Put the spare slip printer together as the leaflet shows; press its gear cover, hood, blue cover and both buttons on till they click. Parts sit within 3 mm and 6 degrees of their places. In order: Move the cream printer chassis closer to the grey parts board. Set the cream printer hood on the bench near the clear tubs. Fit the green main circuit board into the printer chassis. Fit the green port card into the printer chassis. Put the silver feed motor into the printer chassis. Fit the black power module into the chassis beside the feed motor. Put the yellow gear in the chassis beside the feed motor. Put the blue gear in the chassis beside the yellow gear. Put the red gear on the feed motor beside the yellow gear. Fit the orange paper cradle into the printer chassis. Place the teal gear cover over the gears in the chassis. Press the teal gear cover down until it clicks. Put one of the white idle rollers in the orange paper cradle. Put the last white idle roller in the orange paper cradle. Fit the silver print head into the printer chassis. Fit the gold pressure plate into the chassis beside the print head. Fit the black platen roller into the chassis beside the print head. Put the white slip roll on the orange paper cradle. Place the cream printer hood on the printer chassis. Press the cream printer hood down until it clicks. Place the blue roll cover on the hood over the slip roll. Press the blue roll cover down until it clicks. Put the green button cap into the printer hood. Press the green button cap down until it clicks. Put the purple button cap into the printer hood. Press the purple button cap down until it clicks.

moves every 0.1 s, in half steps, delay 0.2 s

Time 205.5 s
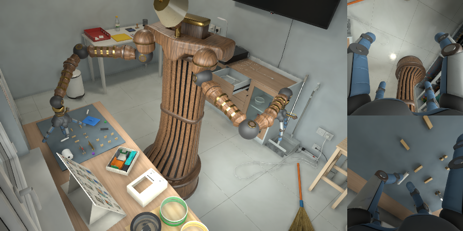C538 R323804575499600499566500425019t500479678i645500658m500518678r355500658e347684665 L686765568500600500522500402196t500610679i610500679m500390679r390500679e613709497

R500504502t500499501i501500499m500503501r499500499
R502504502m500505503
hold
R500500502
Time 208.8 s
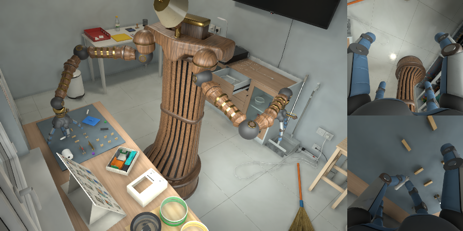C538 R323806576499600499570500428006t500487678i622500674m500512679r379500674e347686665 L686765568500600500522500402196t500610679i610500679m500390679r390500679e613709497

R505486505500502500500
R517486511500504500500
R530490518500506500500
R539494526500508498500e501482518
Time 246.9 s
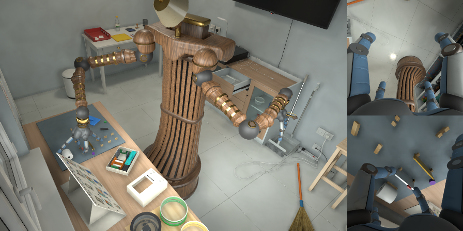C538 R359806547485598488562500421073t500453679i645500659m500546679r354500658e349702651 L686765568500600500522500402196t500610679i610500679m500390679r390500679e613709497

Rt500501500i501500499m500496499
Rt500504498i499500501m500492497r504500504
Rt500507497i494500505m500488495r508500506
Rt500508497i491500507
Rt500509497i491500507m500488496r508500506
Ri492500506r508500506
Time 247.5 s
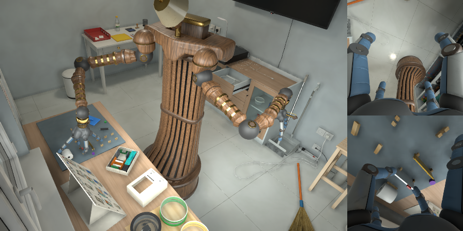C538 R359806547485598488562500421069t500455679i643500661m500543679r358500661e349702651 L686765568500600500522500402196t500610679i610500679m500390679r390500679e613709497

R500498502i492500505r508500505
R500494502i492500505r508500505
R500488502i493500505r508500505e499488496
R500482502i492500504r508500505
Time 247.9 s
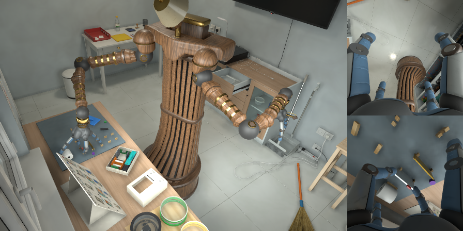C538 R359806547485598488562500421068t500455678i632500669m500543678r368500668e349702651 L686765568500600500522500402196t500610679i610500679m500390679r390500679e613709497

R500478502i496500502r509500505
R500480502i499500500r508500504
R500484502i497500501r506500503
R499490504
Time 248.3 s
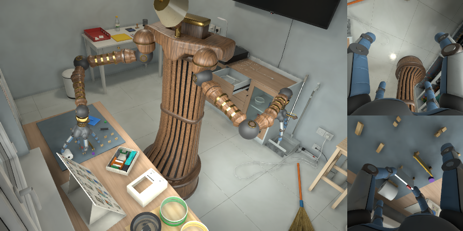C538 R359802547484598488562500421068t500455678i622500674m500543678r379500675e348699652 L686765568500600500522500402196t500610679i610500679m500390679r390500679e613709497

Ri495500502r502500501
Ri495500502
R500500502
hold
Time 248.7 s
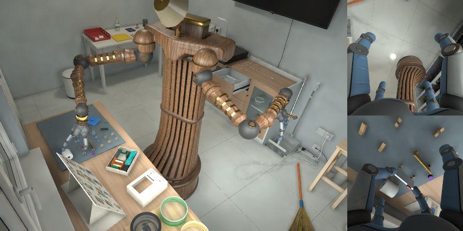C538 R359800547485598488562500421068t500455678i619500675m500543678r384500677e348698652 L686765568500600500522500402196t500610679i610500679m500390679r390500679e613709497

hold
R502490502
R504478503
R516470500500496500500
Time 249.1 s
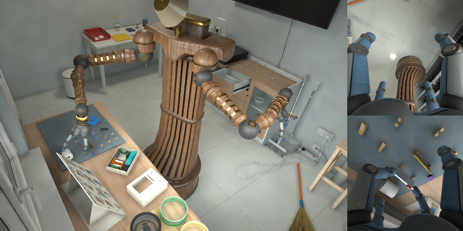C538 R359800547485598488562500421068t500455678i616500677m500543678r384500677e348698652 L686765568500600500522500402196t500610679i610500679m500390679r390500679e613709497

R535466497500492498500
R553468494500486500500e498478484
R570474492500482500500e500478476
R578478491500482500500
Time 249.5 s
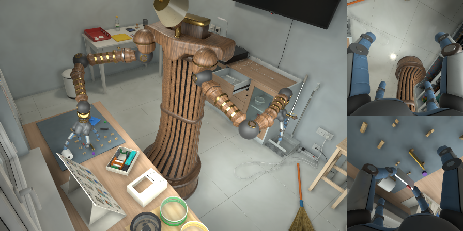C538 R365794546485598487565500424068t500455678i616500677m500543678r384500677e348696652 L686765568500600500522500402196t500610679i610500679m500390679r390500679e613709497

R582484492500480500500
R582488492500478500500
R582490490500480500500
R582494490500480498500e509496455
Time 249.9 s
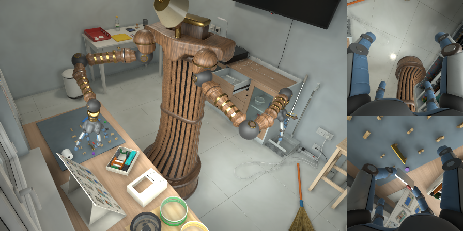C538 R382790543487598485576500435068t500455678i616500677m500543678r384500677e348692645 L686765568500600500522500402196t500610679i610500679m500390679r390500679e613709497

R584496492500478498500
R582496492500478500500
R582498492500480500500
R584498490500480500500
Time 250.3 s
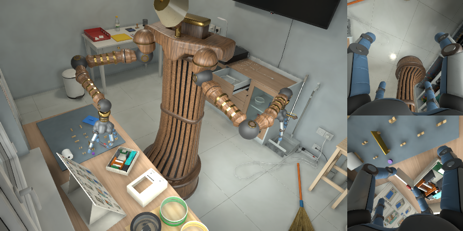C538 R401789540489598483586500448068t500455678i616500677m500543678r384500677e350692636 L686765568500600500522500402196t500610679i610500679m500390679r390500679e613709497

R584498490500480498500e521504440
R576500493500482498500
R566502493500482500500
R553504496500486500500
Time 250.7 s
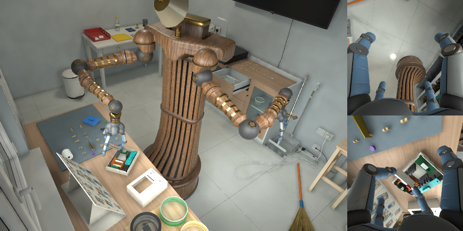C538 R420788538492598482593501462068t500455678i616500677m500543678r384500677e354694623 L686765568500600500522500402196t500610679i610500679m500390679r390500679e613709497

R537506497498490500500
R518512501
R508514503
R502508502500500498500
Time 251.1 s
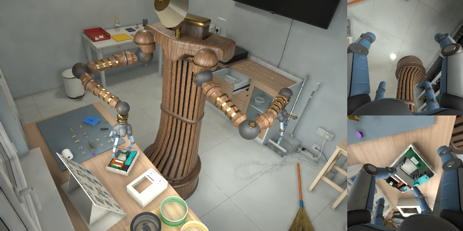C538 R431790536493598481596501471068t500455678i616500677m500543678r384500677e358696615 L686765568500600500522500402196t500610679i610500679m500390679r390500679e613709497

hold
R500498502500500500500
hold
hold
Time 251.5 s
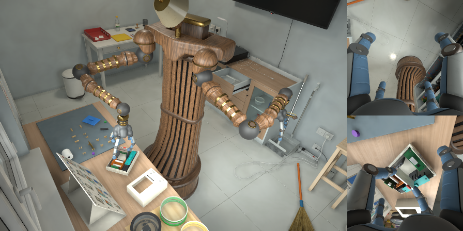C538 R431792536494598482596500471068t500455678i616500677m500543678r384500677e358697614 L686765568500600500522500402196t500610679i610500679m500390679r390500679e613709497

hold
R498502502t500510497m500489497r501500500
hold
R499502504
R499502504
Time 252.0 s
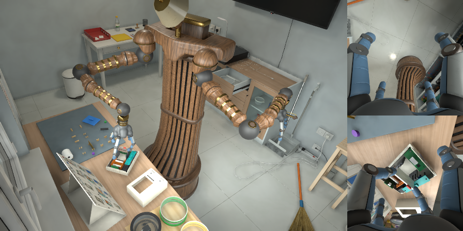C538 R431792536494598482596501471068t500456678i616500677m500544679r385500677e358697614 L686765568500600500522500402196t500610679i610500679m500390679r390500679e613709497

R500504502
R500506502
R500506502
R500506502
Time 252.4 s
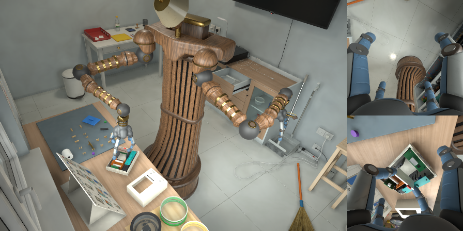C538 R431793536494598482596501471068t500456678i616500677m500544679r385500677e358698614 L686765568500600500522500402196t500610679i610500679m500390679r390500679e613709497

R502506502
hold
hold
R499508504
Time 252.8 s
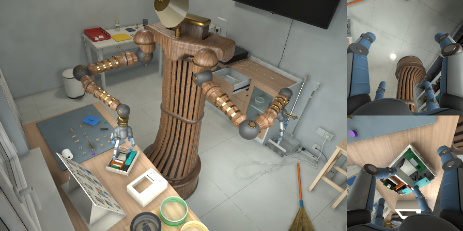C538 R431794536494598482596501471068t500456678i616500677m500544679r385500677e358699614 L686765568500600500522500402196t500610679i610500679m500390679r390500679e613709497

R499516504
R500518502e505508495
R500518502t500506498m500491497e503506496
Rt500502499m500497499
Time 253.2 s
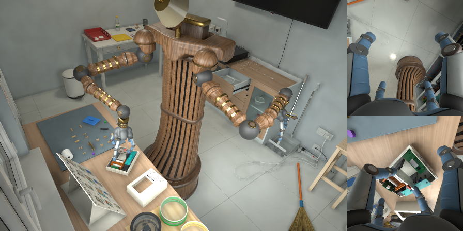C538 R431797536494598482596501471068t500456678i616500677m500544679r385500677e358700614 L686765568500600500522500402196t500610679i610500679m500390679r390500679e613709497

Rt500499500m500501500
Rt500499500
Rt500499500m500502500
R500500502t500498500m500503500
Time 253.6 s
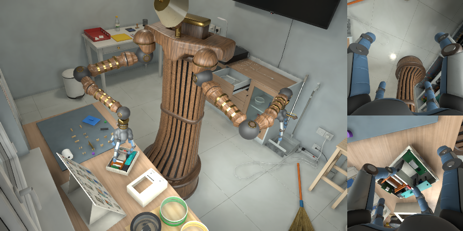C538 R431799536494598481596501471071t500454679i616500677m500545679r385500677e359701614 L686765568500600500522500402196t500610679i610500679m500390679r390500679e613709497

Rt500497500
Rt500498500
R499496504t500499500i513500494m500502500r487500494
R499488504i520500489r483500491
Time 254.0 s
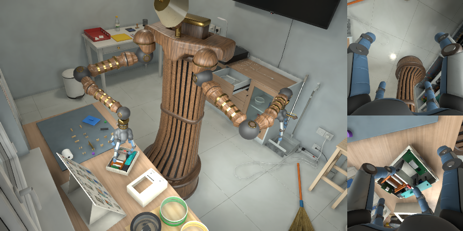C538 R431799536494598482596501471076t500452679i616500677m500548679r385500677e359701614 L686765568500600500522500402196t500610679i610500679m500390679r390500679e613709497

R500476502i523500486r483500490
R495468503500502500500r484500489
R485464508500504500500i511500491r486500489
R457472516500512500500m500500499r489500492
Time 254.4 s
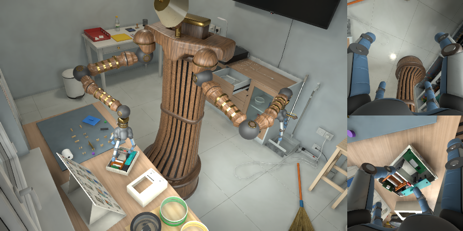C538 R431795536494598481596501471078t500451679i637500665m500549679r368500668e359700614 L686765568500600500522500402196t500610679i610500679m500390679r390500679e613709497

R428486526502522498500t500498500i504500496m500502499e474482555
R404494534505528497500i505500496e471486571
R389498538505532497500r499500499e472490581
R387500540504534499500e476492579
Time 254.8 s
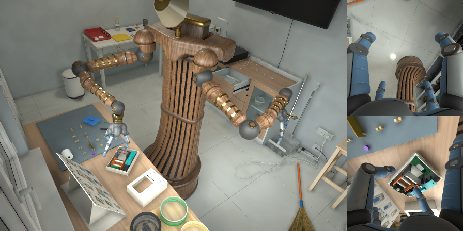C538 R419791540492598484591500460080t500450679i642500661m500550679r355500658e355696622 L686765568499600500522500402196t500610679i610500679m500390679r390500679e613709497

R387502540504534499500i501500499e481494578
R387506538505534497500e485496575
R389512538505532497500e490502567
R400518536502530498500e494506558
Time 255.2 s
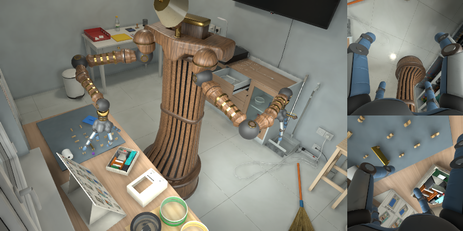C538 R393791549491599489578500437082t500449679i646500657m500551678r354500657e349694641 L686765568499600500522500402196t500610679i610500679m500390679r390500679e613709497

R416524532502526498500e498512542
R446528520502516500500e499512524
R476530509500506500500
R495518503
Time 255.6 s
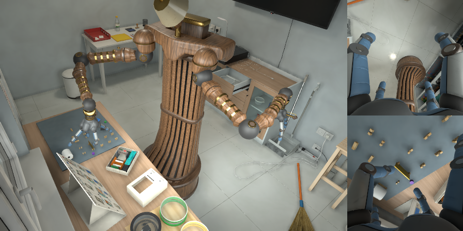C538 R373796556492599493563500422082t500449679i646500658m500551678r354500657e347695655 L686765568500600500522500402196t500610679i610500679m500390679r390500679e613709497

hold
hold
hold
R500518502
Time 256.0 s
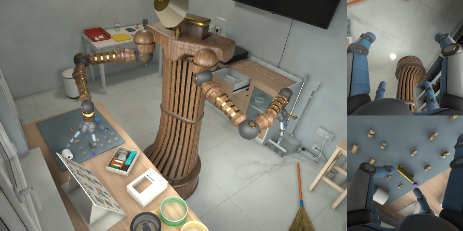C538 R372799557492599493562500421082t500449679i646500658m500551678r354500657e348697656 L686765568500600500522500402196t500610679i610500679m500390679r390500679e613709497

R500534502
R500532502
R500522502
hold
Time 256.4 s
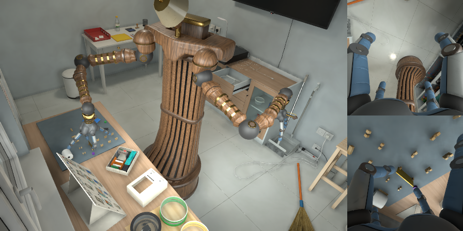C538 R372804557492599493562500421082t500449679i646500658m500551678r354500657e348700656 L686765568500600500522500402196t500610679i610500679m500390679r390500679e613709497

hold
R500498502
Rt500505500m500496500
hold
Rt500505500m500496500
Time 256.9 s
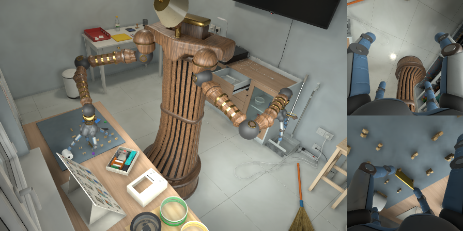C538 R372806557492599493562500421082t500449679i646500658m500551678r354500657e348702656 L686765568500600500522500402196t500610679i610500679m500390679r390500679e613709497

Rt500505500m500496500
Rt500505500m500496500
Rt500500501m500496500
Rt500502499i499500501m500496499r501500501
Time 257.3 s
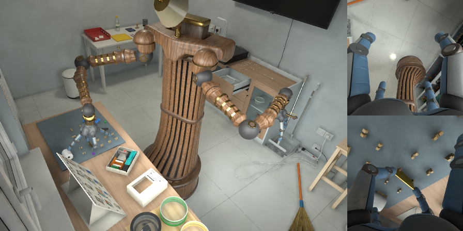C538 R372806557492599493562500421072t500455679i646500658m500547678r354500657e348702656 L686765568500600500522500402196t500610679i610500679m500390679r390500679e613709497

Rt500505497i495500504m500492497r506500505
R499500504t500509496i493500506m500489496r507500506
Ri492500506r508500506
Ri492500506m500489497r508500506
Rt500508498i492500506r508500506
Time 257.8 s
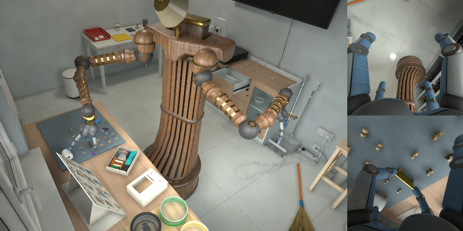C538 R372806557492599493562500421069t500457678i642500661m500545678r358500661e348702656 L686765568500600500522500402196t500610679i610500679m500390679r390500679e613709497

R500496502i492500505r508500505
R500490502i492500505r508500505
R500484502i492500505r508500505
R500480502i492500505r508500505
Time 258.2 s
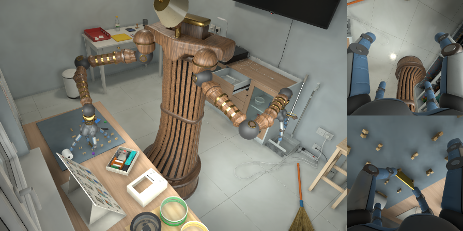C538 R372806557492599493562500421068t500457678i632500668m500545678r368500668e348702656 L686765568500600500522500402196t500610679i610500679m500390679r390500679e613709497

R500480502i491500505r509500505
R500482502
R500486502i495500502r505500502e499486496
Ri496500501r504500502
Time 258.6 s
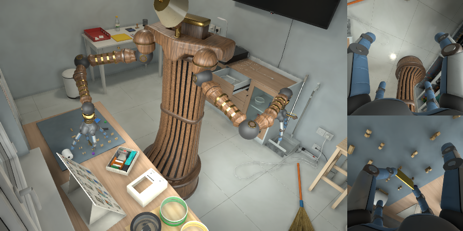C538 R372802557492599493562500421068t500457679i622500674m500545678r378500674e348700656 L686765568500600500522500402196t500610679i610500679m500390679r390500679e613709497

hold
hold
hold
R499488504
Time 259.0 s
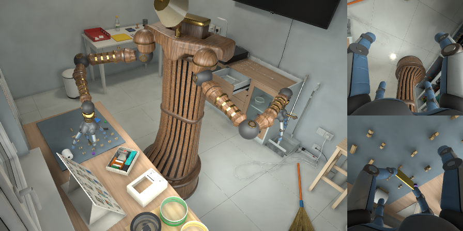C538 R372801557492599493562500421068t500457679i616500677m500545678r383500677e348698656 L686765568500600500522500402196t500610679i610500679m500390679r390500679e613709497

R504478503
R514466498500496500500
R527458494500492500500
R546456489500486500500
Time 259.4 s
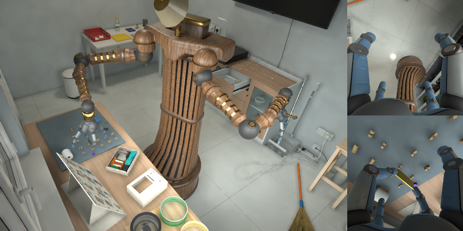C538 R372798557492599493562500421068t500457679i616500676m500545678r384500677e348697656 L686765568500600500522500402196t500610679i610500679m500390679r390500679e613709497

R561460485500482500500e502478462
R574470480500478500500e503482454
R580478477500476500500e506490446
R582484478500476500500e508496443
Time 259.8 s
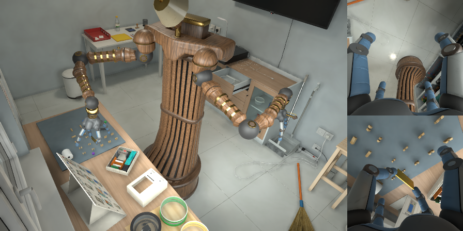C538 R384789553492599492571500429068t500457679i616500676m500545678r384500677e348691649 L686765568500600500522500402196t500610679i610500679m500390679r390500679e613709497

R582490480500474498500e510500443
R582494480500474498500e513504441
R584494478500476498500e518508434
R584498478500476498500e520506432
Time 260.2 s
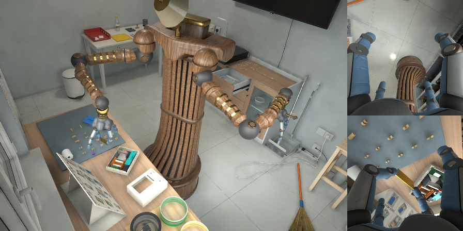C538 R400786548494599491582500443068t500457679i616500676m500545678r384500677e349690639 L686765568500600500522500402196t500610679i610500679m500390679r390500679e613709497

R582500480500476500500
R576504481498476500500
R567510484498478498500
R550516489500486498500
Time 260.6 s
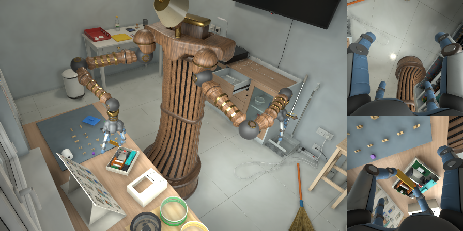C538 R421786542496599491592500462068t500457679i616500676m500545678r384500677e355692621 L686765568500600500522500402196t500610679i610500679m500390679r390500679e613709497

R531520494500492500500
R514522498498494500500
R504518501
R500508502
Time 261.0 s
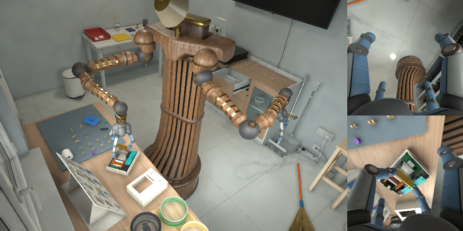C538 R431790539497599490596500471068t500457679i616500676m500545678r384500677e358696614 L686765568500600500522500402196t500610679i610500679m500390679r390500679e613709497

hold
hold
R500502502
hold
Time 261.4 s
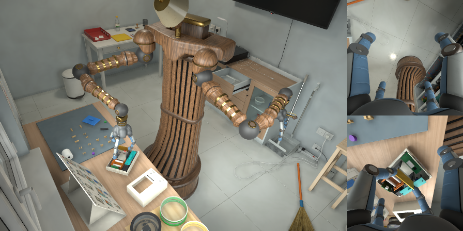C538 R431792539497599490596500472068t500457679i616500676m500545678r384500677e358697614 L686765568500600500522500402196t500610679i610500679m500390679r390500679e613709497

R499502504e503496494
hold
R499502504
R500506502
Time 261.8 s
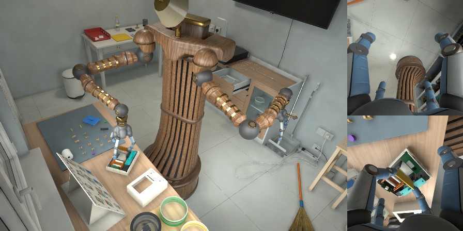C538 R431793539497599490596500472068t500457679i616500676m500545678r384500677e358697614 L686765568500600500522500402196t500610679i610500679m500390679r390500679e613709497

R500508502
R500506502
hold
hold
